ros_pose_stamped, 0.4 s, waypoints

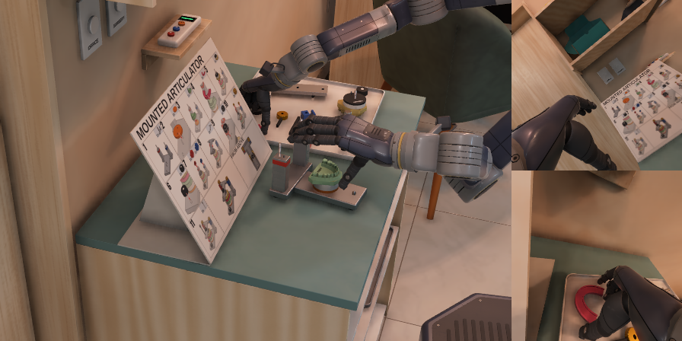R 729 -143 18, 15 21 -97, 80 -60 0, 58, tips 15 -3 124, 15 96 126, 6 44 74, -10 41 66, -21 39 59. L 532 386 278, 65 -18 -74, -71 19 -68, 96, tips 15 12 123, 21 -106 124, 4 -106 125, -13 -107 122, -28 -104 102. Base. Camera 493 1594 1054, 10 -82 -56, -99 -14 3
right_pose: {position: {x: 0.7293, y: -0.1434, z: 0.0180}, orientation: {x: -0.886, y: -0.446, z: -0.116, w: 0.059}}
right_gripper: {position: 0.0579}
right_thumb: {thumb_x: 0.0149, thumb_y: -0.0032, thumb_z: 0.1244}
right_index: {index_x: 0.0150, index_y: 0.0959, index_z: 0.1256}
right_middle: {middle_x: 0.0064, middle_y: 0.0437, middle_z: 0.0740}
right_ring: {ring_x: -0.0098, ring_y: 0.0406, ring_z: 0.0664}
right_little: {little_x: -0.0215, little_y: 0.0390, little_z: 0.0595}
left_pose: {position: {x: 0.5319, y: 0.3862, z: 0.2778}, orientation: {x: -0.569, y: 0.738, z: -0.288, w: 0.220}}
left_gripper: {position: 0.0960}
left_thumb: {thumb_x: 0.0150, thumb_y: 0.0120, thumb_z: 0.1231}
left_index: {index_x: 0.0211, index_y: -0.1057, index_z: 0.1242}
left_middle: {middle_x: 0.0040, middle_y: -0.1062, middle_z: 0.1253}
left_ring: {ring_x: -0.0125, ring_y: -0.1069, ring_z: 0.1215}
left_little: {little_x: -0.0281, little_y: -0.1044, little_z: 0.1022}
base: {forward: 0.0000, left: 0.0000, turn_left: 0.000}

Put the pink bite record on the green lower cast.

right_pose: {position: {x: 0.7296, y: -0.1440, z: 0.0188}, orientation: {x: -0.887, y: -0.443, z: -0.116, w: 0.058}}
right_gripper: {position: 0.0445}
right_thumb: {thumb_x: 0.0151, thumb_y: 0.0065, thumb_z: 0.1244}
right_index: {index_x: 0.0151, index_y: 0.0880, index_z: 0.1256}
right_middle: {middle_x: 0.0064, middle_y: 0.0437, middle_z: 0.0741}
right_ring: {ring_x: -0.0098, ring_y: 0.0406, ring_z: 0.0665}
right_little: {little_x: -0.0208, little_y: 0.0392, little_z: 0.0585}
left_pose: {position: {x: 0.5316, y: 0.3859, z: 0.2776}, orientation: {x: -0.569, y: 0.739, z: -0.288, w: 0.220}}
